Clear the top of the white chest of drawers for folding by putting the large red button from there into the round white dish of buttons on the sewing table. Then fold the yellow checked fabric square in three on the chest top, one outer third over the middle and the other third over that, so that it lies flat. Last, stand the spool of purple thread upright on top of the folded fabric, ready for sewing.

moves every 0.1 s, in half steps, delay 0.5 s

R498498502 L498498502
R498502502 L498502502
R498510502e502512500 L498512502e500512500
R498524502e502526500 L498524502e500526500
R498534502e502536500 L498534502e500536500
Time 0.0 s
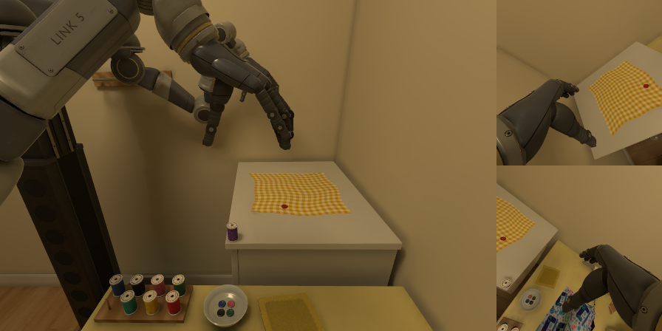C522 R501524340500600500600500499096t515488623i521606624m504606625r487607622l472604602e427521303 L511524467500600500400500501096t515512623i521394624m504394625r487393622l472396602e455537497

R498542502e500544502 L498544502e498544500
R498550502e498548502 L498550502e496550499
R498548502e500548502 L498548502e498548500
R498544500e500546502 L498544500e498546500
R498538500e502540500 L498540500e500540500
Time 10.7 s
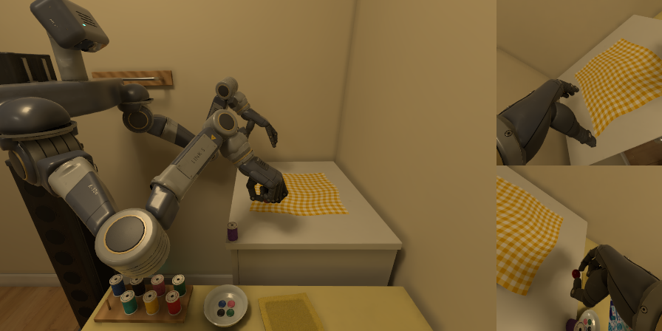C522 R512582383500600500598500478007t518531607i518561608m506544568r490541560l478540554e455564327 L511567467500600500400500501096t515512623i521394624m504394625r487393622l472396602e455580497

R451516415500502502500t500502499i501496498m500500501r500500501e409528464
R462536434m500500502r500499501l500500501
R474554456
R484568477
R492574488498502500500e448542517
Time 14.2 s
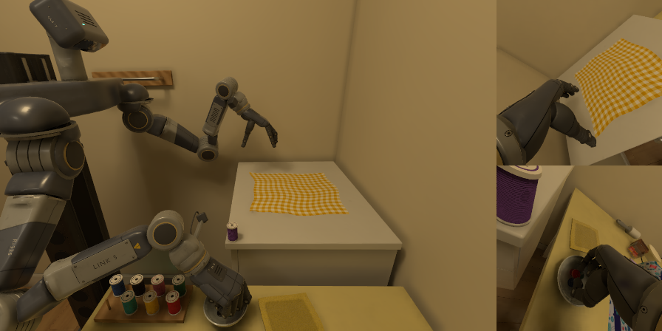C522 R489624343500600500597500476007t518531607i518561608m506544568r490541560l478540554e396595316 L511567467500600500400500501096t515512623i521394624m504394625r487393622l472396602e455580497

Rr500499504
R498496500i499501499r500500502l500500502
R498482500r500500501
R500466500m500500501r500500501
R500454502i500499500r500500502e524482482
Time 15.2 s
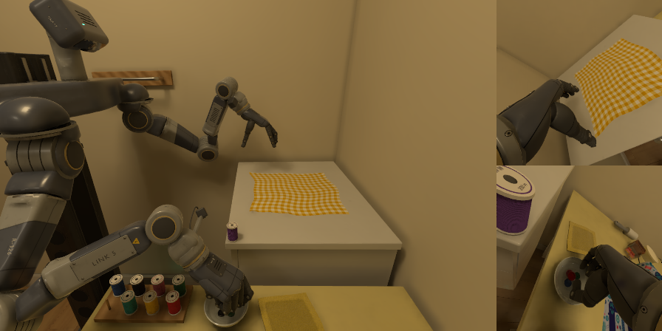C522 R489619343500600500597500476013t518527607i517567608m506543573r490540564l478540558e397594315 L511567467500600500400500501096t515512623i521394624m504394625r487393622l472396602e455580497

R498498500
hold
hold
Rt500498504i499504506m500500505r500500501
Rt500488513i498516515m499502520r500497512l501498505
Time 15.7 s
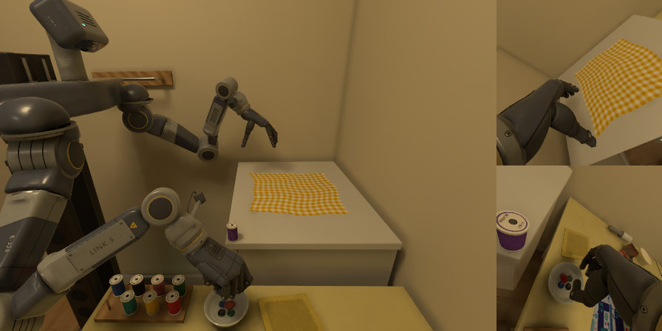C522 R489610343500600500597500476012t518527607i517566608m506543574r490540566l479540559e402590311 L511567467500600500400500501096t515512623i521394624m504394625r487393622l472396602e455580497

Rt499473517i500529517m498522542r498512541l501500526
Rt499466512i502533509m498555545r496539554l497523546
Rt499473504i504522501m498554530r497565541l492559540
Rt498486499i504507499m500538509r499549518l492563517
Rt498494499i503503500m500519500r501527501l496539498
Ri502502500r501513498l500515493
hold
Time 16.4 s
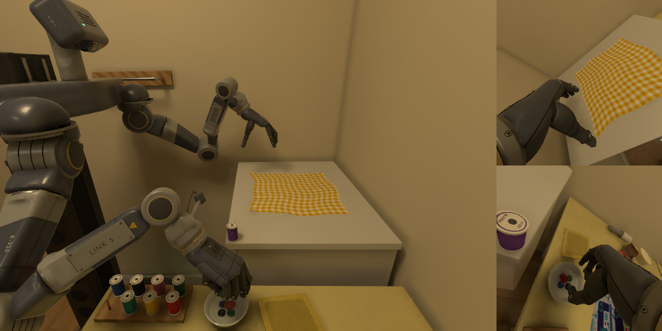C522 R489610343500600500597500476046t517509623i516590625m505552606r489541593l480536575e402590311 L511567467500600500400500501096t515512623i521394624m504394625r487393622l472396602e455580497

Rt500499500
Rl499506497
R500498502t500506502i500498501m500498500r500498500l499497502 Lt500498501i500502501m500502500r500503500l500502501
R499482504t500517502i500490501m500489500r500489500l500489505 L498504502t500490501i500510501m500511500r500511500l500508504
R499462504500498500500t500511501i500489501m500488500r500489500l500491504 L499512504t500489501i500511501m500512500r500512500l500508504
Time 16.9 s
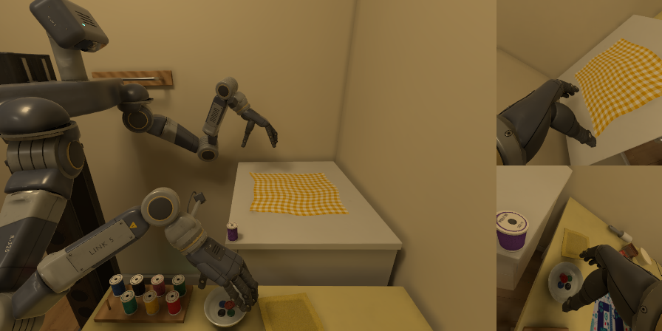C522 R489610343500600500597500476096t515489623i521605624m504605625r488601623l473597606e402590311 L511567467500600500400500501096t515512623i521394624m504394625r487393622l472396602e455580497

R500436508500496500500t500511500i500487500m500488500r500489500l501491503 L499516506t500486500i500513500m500512500r500512500
R502416513500496500500t500508499i500489500m500488500r500489500l500488501e552452473 L499516508t500488500i500511500m500512500r500512500l501505503
R506408523500494500500t500511500i500488500m500488500r500489500l500489500e566442474 L499518508t500487500i500512500m500512500r500512500l501512503
R510408534500494500500t500512500i500488500m500488500r500489500e578440484 L499520506t500486500i500512500m500512500r500512500l500517503
R515428558500494500500t500512500i500489500m500488500r500489500l500499499e587448500 L499526506500502500500t500487500i500511500m500512500r500512500l500512501
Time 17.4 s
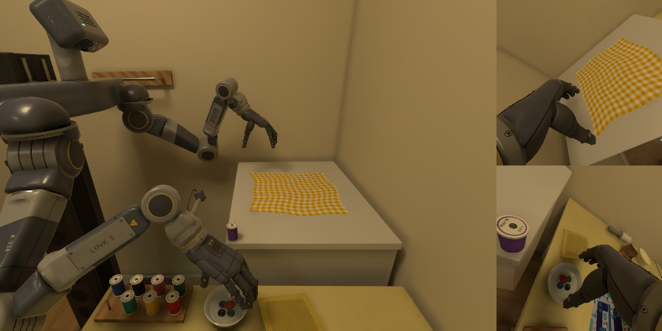C522 R489607343500600500597500476086t515498625i521599626m504600625r488600622l472594607e403589311 L511568467500600500400500501090t515506624i521401626m504400625r488400622l472400605e455580497

R523456580500492500500t500510500i500495500m500490500r500489500l500497500e590458517 L500530508t500498500i500501500m500501500r500505500
R529480593500492500500t500502500i500495500m500495500r500495500e589470533 L500530510t501488498i500506499m500503499r500505500l500503499
R530492597500494500500t500503500i500496500m500497500r500496500e586476543 L500530510t500498500i500504500m500505500r500503500
R530498599500494500500i500497500e580478548 L499530506t500497500m500505500l500504500
R528500597500494500500t500501500i500498500 L499528504m500504501r500502500l500502500
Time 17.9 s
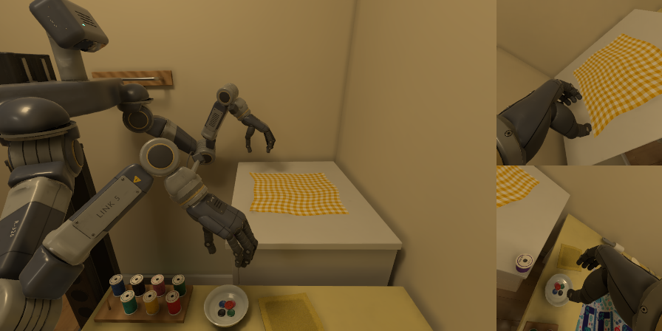C522 R491585349500600500598500481053t515513625i521580625m504581625r488583622l473579609e418577305 L511573468500600500400500501052t515486624i521420625m504419625r488419622l473419611e452584498

R528500597500494498500t500501500 L499526504500502498500t500488498i500506499m500502499
R528500597500494498500 L497526504t499500500i500501500m500501500
R528500597500494500500e558480568 L497522504
R529502595500492500500e550480567 L499520504t500506501
R523516582502492498500e533494559 L500520502
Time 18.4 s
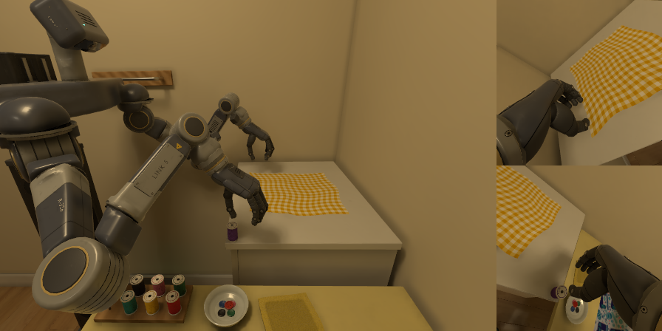C522 R500581375500600500599500487038t515520625i521573625m504573625r488574622l473576609e442568314 L511581470500600500400500502038t515479624i521427625m504426625r488426622l473424609e446590498

R518534565502494498500e518508544 L498518500i500499500
R511544539 L498516500t500501500
R506546522500498498500 L498516500
R500530508 L498510500
R498510502500498500500
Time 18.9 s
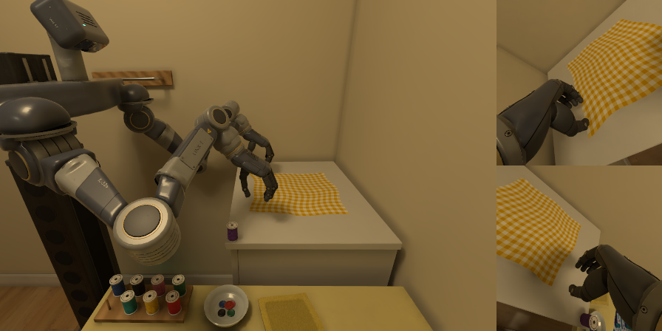C522 R508582401500600499600500494037t515520625i521573625m504573625r488574622l473576609e459562333 L512588472500600500400500503036t515478624i521428625m504427625r488427622l473424609e441595498

R498500500
hold
hold
L498498500
hold
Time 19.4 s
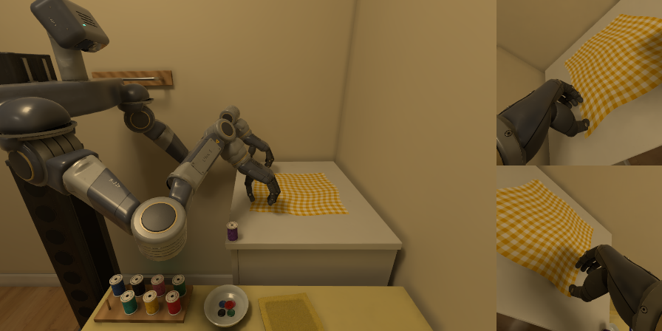C522 R510592409500600500600500496037t515520625i521573625m504573625r488574622l473576609e460566340 L512592472500600500400500503037t515479624i521427625m504427625r488427622l473424609e438597497

L496496499
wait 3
R496512497 L498512500
R496526497 L496524501
R498528498 L496526501
R498522498 L498522500
R496520497 L498520500
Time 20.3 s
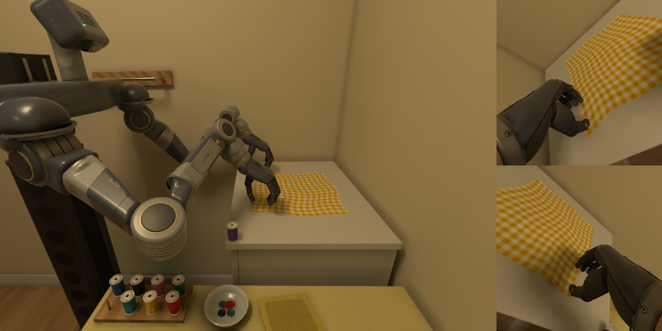C522 R510592409500600500600500497037t515520625i521573625m504573625r488574622l473576609e460566340 L511592472500600500400500503037t515479624i521427625m504427625r488427622l473424609e438597497

R498516500 L498518500
R498510500 L498510500
hold
hold
R496510499t500504500i500496500m500496500r500495500l500496500 L496510501t500497501i500504500m500504500r500504500l500504500
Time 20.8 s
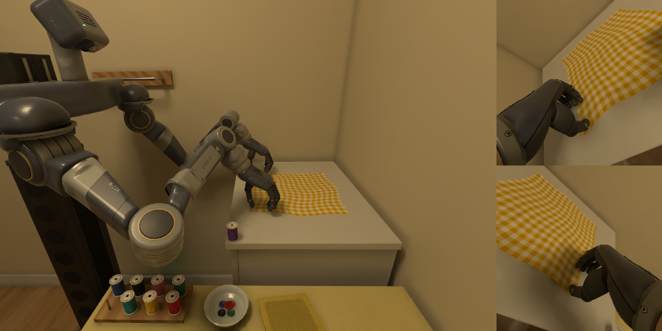C522 R510597409500600500600500497037t515520625i521573625m504573625r488574622l473576609e459570339 L511597472500600500400500503037t515479624i521427625m504427625r488427622l473424609e435600496

R490510500t500505500i500495500m500495500r500494500 L490510500i500505500m500505500r500505500
R488510500m500495500r500494500l500496500 L488510500t500496500i500505500m500505500r500505500l500504500
R490510500t500504500i500495500m500495500r500494500l500495500 L490510500t500496500i500505500m500505500r500505500l500505500
R492510500t500504500i500495500m500495500r500494500l500495500e499498496 L492510500t500497500i500505500m500505500r500505500l500505500
R490510500i500495500m500495500r500494500l500495500 L492510500i500505500m500505500r500505500l500505500
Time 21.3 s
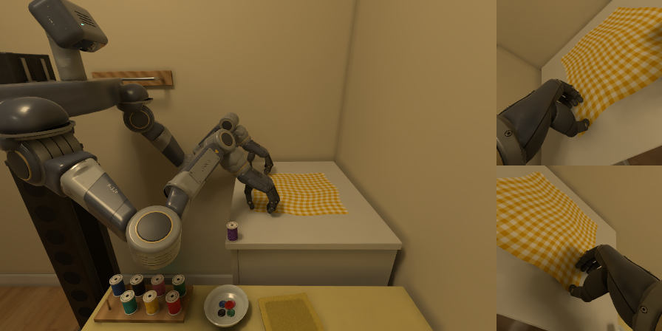C522 R510598409500600500600500497037t515521624i521572625m504573625r488574622l473576609e458571339 L511599472501600500400501503037t515479624i521427625m504427625r488427622l473425609e433601496

R490510500t500504500i500495500m500495500r500494499l500495500 L492510500t500498500i500505500m500505500r500505500l500505500
R490510500t500503500i500495500m500495500r500494499l500495500 L492510500t500498501i500505500m500505500r500505500l500506500
R492510500t500503500i500495500m500495500r500494500l500495500 L492510500t500498501i500505500m500505500r500505500l500506500
R492510500t500503500i500495500m500495500l500495500 L492510500t500498501i500505500m500505500r500505500l500506500
Rt500503500i500495500m500495500r500495500l500495500 Lt499497500i500505500m500505500r500505500l500506500
